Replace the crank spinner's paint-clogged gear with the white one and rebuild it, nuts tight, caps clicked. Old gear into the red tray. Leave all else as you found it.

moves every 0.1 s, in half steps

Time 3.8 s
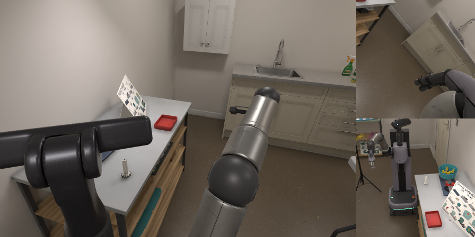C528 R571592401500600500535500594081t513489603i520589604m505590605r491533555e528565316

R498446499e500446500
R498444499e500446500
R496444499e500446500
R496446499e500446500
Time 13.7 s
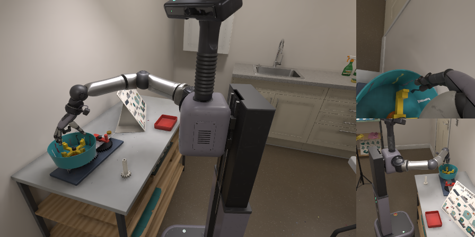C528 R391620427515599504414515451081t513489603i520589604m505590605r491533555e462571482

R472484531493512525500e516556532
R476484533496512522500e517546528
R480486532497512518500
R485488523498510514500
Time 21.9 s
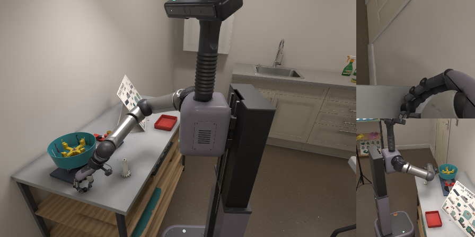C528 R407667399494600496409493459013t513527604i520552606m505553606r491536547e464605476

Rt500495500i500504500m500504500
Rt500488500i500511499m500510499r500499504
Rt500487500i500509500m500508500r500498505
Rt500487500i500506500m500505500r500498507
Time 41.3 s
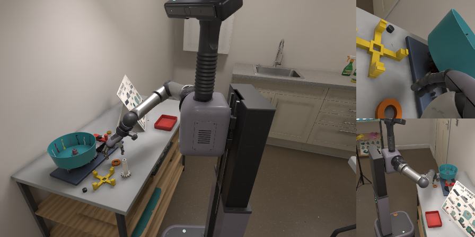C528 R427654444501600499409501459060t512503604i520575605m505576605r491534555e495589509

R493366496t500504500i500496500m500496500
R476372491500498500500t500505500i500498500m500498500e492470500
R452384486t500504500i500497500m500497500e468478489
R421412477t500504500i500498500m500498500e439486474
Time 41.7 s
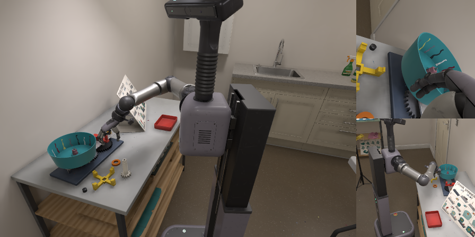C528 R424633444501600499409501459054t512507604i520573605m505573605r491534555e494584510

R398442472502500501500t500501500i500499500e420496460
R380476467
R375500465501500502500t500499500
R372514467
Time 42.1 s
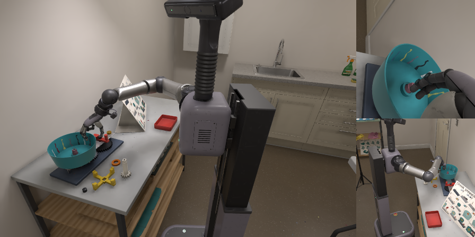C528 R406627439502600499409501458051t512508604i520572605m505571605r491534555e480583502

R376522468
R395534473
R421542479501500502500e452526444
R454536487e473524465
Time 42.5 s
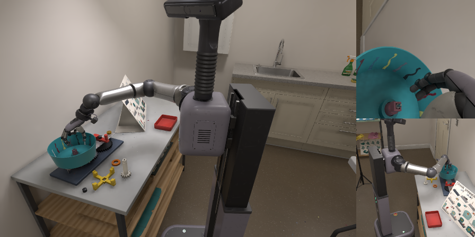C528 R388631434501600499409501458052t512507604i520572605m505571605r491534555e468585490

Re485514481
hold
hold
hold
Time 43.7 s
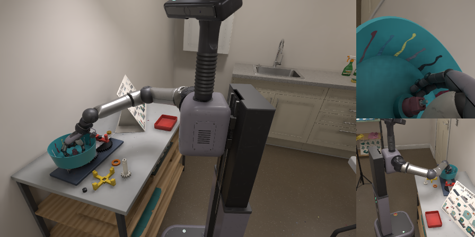C528 R385647434500600500409500459052t512507604i520572605m505571605r491534555e466592487

Ri500495500m500495500
Rt500505500i500495500m500495500
Rt500505500i500495500m500495500
Rt500504500i500495500m500495500
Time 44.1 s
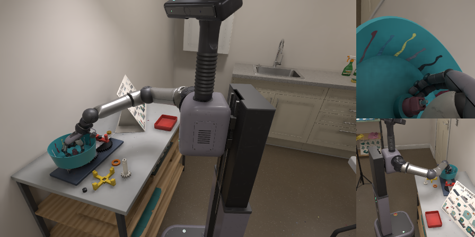C528 R385647434500600500409500459041t513513604i520566605m505566605r491534555e466592487

Rt500504500i500495500m500495500
Rt500504500i500495500m500495500
Rt500504500i500495500m500495500
Rt500504500i500499500m500495500
Rt500502500i499498500m500499500
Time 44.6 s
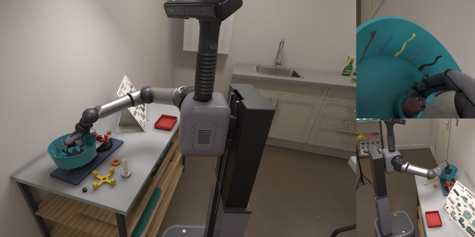C528 R385647434500600500409500459031t513517605i520561606m505560605r491534555e466592487

Rt501509498i499495499m500497499r500500499
Rt501516496i499492498m500494497r500500498
Rt501517496i499491498m500493497
R501492498t501517496i499490498m500492498r500500498
R501484498m500492498r500500498
R501466498r500500498
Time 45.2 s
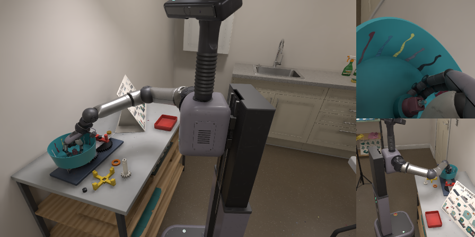C528 R385646434500600500409500459029t513518604i520560605m505559605r491534552e466592487

R503448497r500500498
R503432497
R503424497r500500498
R503422497e499476504
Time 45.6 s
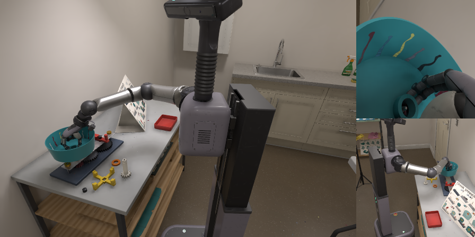C528 R385638434500600500409500459029t512518604i520560605m505558605r491534550e466588488

R503426497
R503448497r500501498
R502470499
hold
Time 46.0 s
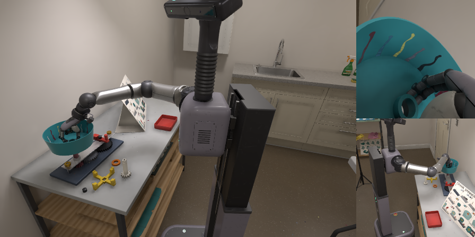C528 R385629434500600500409500459029t512518604i520560605m505558605r491535548e466585489

R501494498
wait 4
R503496497
hold
hold
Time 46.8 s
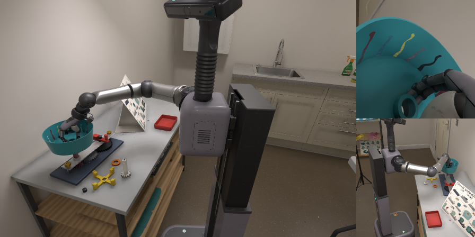C528 R385628434500600500409500459029t512518604i520560605m505558605r491535547e466585489

R526486510500496500500
R550480523500490500500
R582486541500486500500
R602500551500484500500
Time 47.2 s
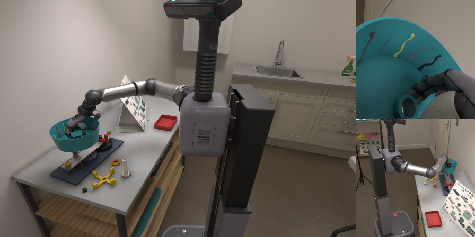C528 R393626438499600500411499454029t512518604i520560605m505558605r491535547e471583494

R615514557500484500500e598506579
R620522560501484498500
R622522561501484498500
R622522561501484498500
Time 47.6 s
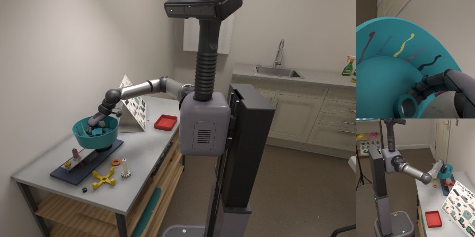C528 R412630448499600501416500447029t512518604i520560605m505558605r491535547e488584507

R622522561498484499500
R622524559498484499500
R622524561499484498500
R620526560501484498500
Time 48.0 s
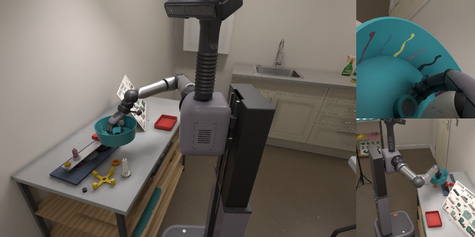C528 R430634457499600500420499440029t512518604i520560605m505558605r491535547e508581514

R616534559501482498500
R611546555500482500500
R597568547500482500500
R580590540501484498500
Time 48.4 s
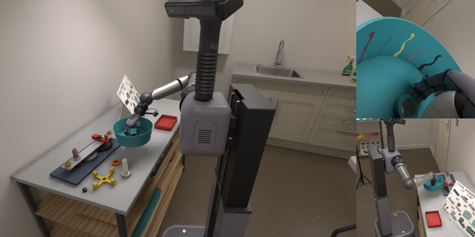C528 R450643468499600500427499431029t512518604i520560605m505558605r491535547e528578515

R555602526501486498500
R534602518501490498500
R517584507t503517496r500501499
R506562502t502513497i499493498m500494498
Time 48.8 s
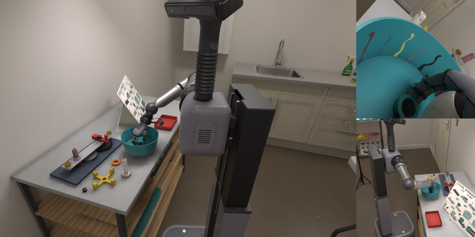C528 R455659471500600500431500427029t513518604i520560605m505558605r491536547e529579515

R502536499t500505499i500498499m500498499r500501500
Rt499499500i500501500m500501500r500499501
Rt499498500i500502500m500502500
Rt500497500i500503500m500503500
Rt500496500i500504500m500504500
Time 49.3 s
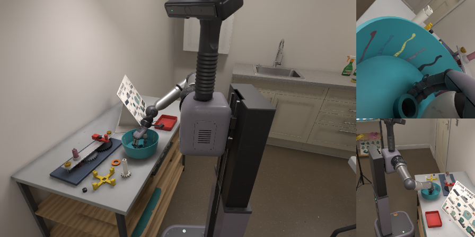C528 R455662471500600500431500427034t513515604i521562605m505561605r491535548e527579515

Rt500491500i500510500m500512500r500499503
Rt500491500m500510500r500499505
Ri499506500m500508500
Rt500498500m500504500r500500505
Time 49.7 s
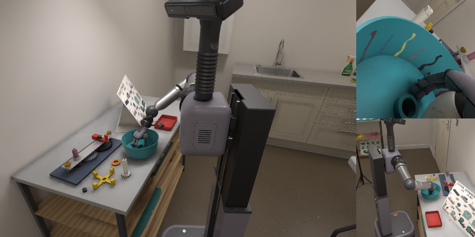C528 R455662471500600500431500427051t513508604i521571605m505570605r491534551e527580515

Rm500501500r500500503
hold
Rr500500501
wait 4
R498500499
hold
hold
R498500499m500499500
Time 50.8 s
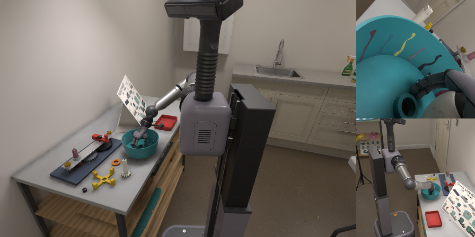C528 R455662471500600500431500427053t513507604i520572605m505572605r491534555e527580515

hold
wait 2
R497470497500496500500
R492440498500492500500t500504500i500496500m500496500
R473410498500484500500t500507500i500493500m500496500
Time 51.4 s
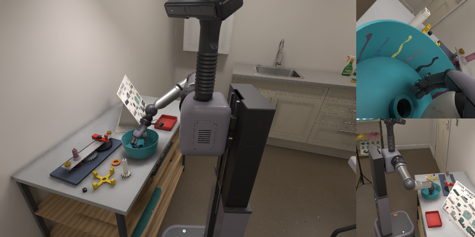C528 R455658471500600500432500426051t513507604i520571605m505571605r491534555e528579515

R452400501500476500500t500507500i500497500
R421410500500470500500t500502500i500498500m500497500
R396428501500464500500t500504500i500495500m500495500
R379448502500464500500t500504500
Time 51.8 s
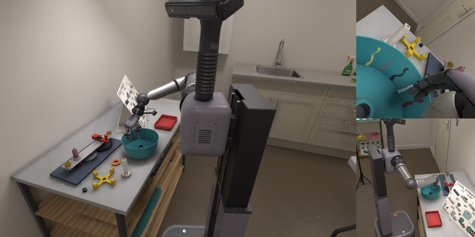C528 R444644471500600500444500417041t513513604i520566605m505566605r491534555e522580515

R370462502500464500500m500496500e367518484
R368468501500466500500t500505499i500497499e364522473
R368472501502466501500t500501500i500499500
R368472501502466501500t500505499i500497499m500497499
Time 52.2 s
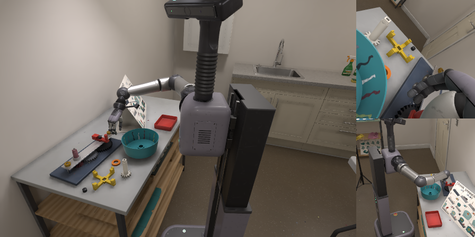C528 R423638472500600500463500407031t513518604i520561605m505562605r491534555e500583512

R370476502502466501500t500499500i500501500m500499500
R389490503501470502500
R414506502501474502500m500501501
R448512499
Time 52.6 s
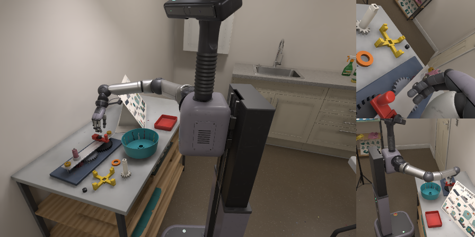C528 R403636473500600500480500402031t513518604i520561605m505561605r491534555e479585501

R477508500502492501500
hold
hold
hold
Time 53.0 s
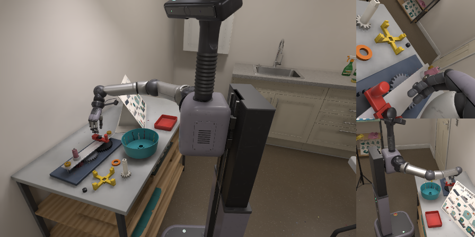C528 R400638473500600500484500401032t513517604i520562605m505562605r491534555e475586497

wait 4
R502498499
hold
hold
R501520498
R501542498498498499500
R501558498
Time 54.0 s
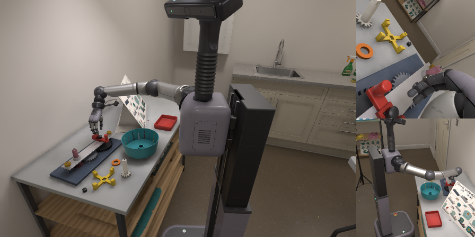C528 R400640473500600500484500401032t513517604i520562605m505562605r491534555e474587497

R501560498
R501542498
hold
hold
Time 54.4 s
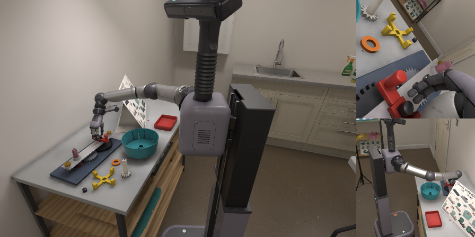C528 R400648473500600499484500401032t513517604i520562605m505562605r491534555e473590495

Rt500504501i500497501m500495500
hold
Rt500504500i500496500m500494500
Rt500506500i500494500m500494500
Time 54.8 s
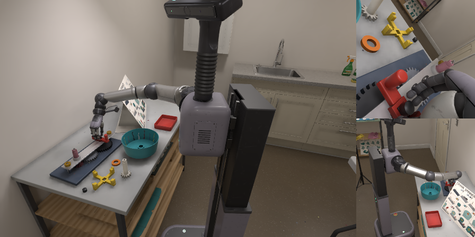C528 R400648473500600500484500401025t513520605i520559606m505557606r491534555e473590495

Ri500493500m500494500
Rt500504500m500494500
Rt500505500i500493500m500494500
Rt500505500i500493500m500499500
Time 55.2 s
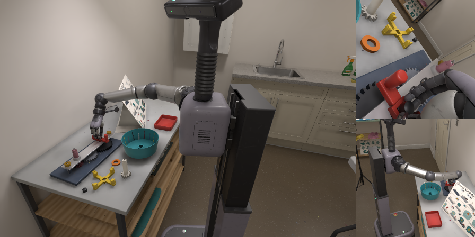C528 R400648473500600500484500401015t513525605i520553606m505551606r491534555e473590495

Rt500502499i500498499m500498499
Rt501511496i499495497m500494496r500500499
Rt502518493i498492496m499490495r500500497
Ri498491497
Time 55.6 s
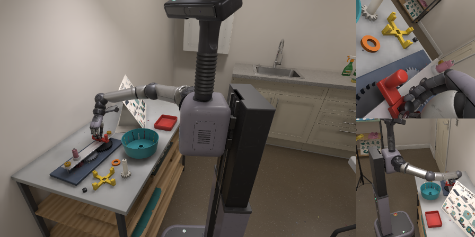C528 R400649473500600500484500401011t513527604i520551605m505550605r491534554e473590495

hold
R502492499i498490497r500500498
R501490498r500500498
R501486498r500500498
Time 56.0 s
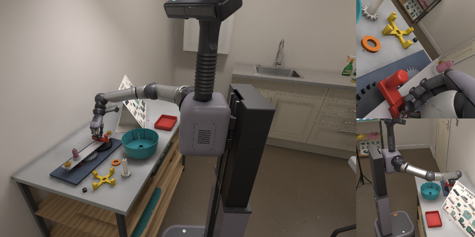C528 R400648473500600500484500401010t513528604i520550606m504550605r491534551e473590495

R501482498t502518493i499490496m500490496r500500498
R501470498t502520492i498488495m500489495r500501498
R502464499t501518494i498489496m500490496r500501498e507490506
R502472499t500515495i498491497m500492497r500501498e509496505
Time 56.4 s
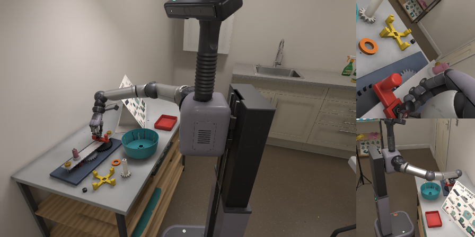C528 R400645473500600500484500401009t513528604i520550605m504549605r491535549e473588496

R502484499r500501498
hold
Rr500501499
hold
hold
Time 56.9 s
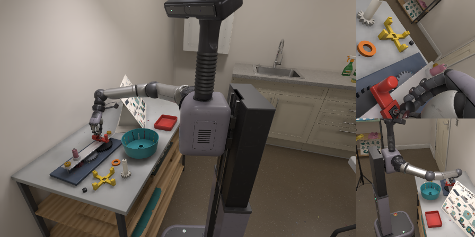C528 R400643473500600500484500401009t513528604i520550605m504549606r491536547e474588496

R509476484499498502500t500514495i499492497m501493496
R516460465499494502500t500512496i499493498m501494497
R529468436498490501500t500511496
R543498410498488501500t500511497i498494498m500494498
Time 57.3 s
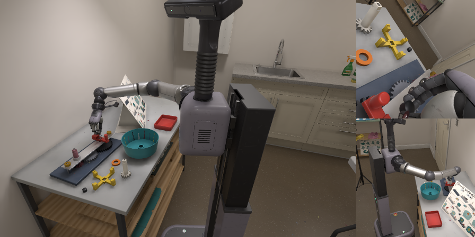C528 R403639467499600499488499401010t513527604i520550606m506549605r491536547e476587498

R550522392498488501500t500510497m499495498
R554536387498488499500i499495498
R555540385496486501500i499495498e506520502
R554546387496486501500t500512497i499494498e499524496
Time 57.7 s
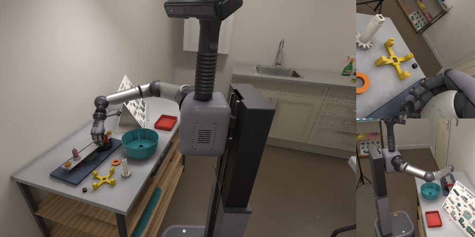C528 R411644449499600498495498400010t513527604i520550605m505549606r491536547e478588500

R546562399496486501500e491532487
R539580418498488501500t500510497i499495498e487536482
R526594447498490501500t500509497e489542480
R515594471498492501500
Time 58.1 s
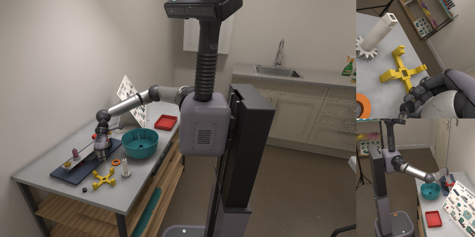C528 R417657436499600496502496400010t512527604i520550605m505549606r491536547e476593497

R507578490
R504558495t500507498i499496499m500496498
Rt500502500i500499500m500499500
R501514498t500499500i500501500m500501500
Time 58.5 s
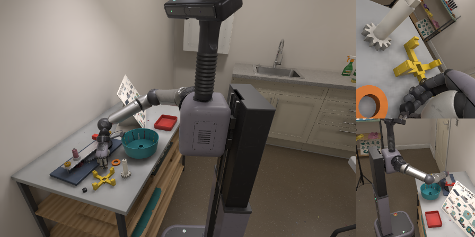C528 R418667435498600495503495400012t512526605i520550605m505550606r491536547e475598495

Rt500498500i500502500m500502500
Rt500497500i500503500m500503500
Rt500496500i500504500m500504500
Rt500490500i500509500m500511500r500499504
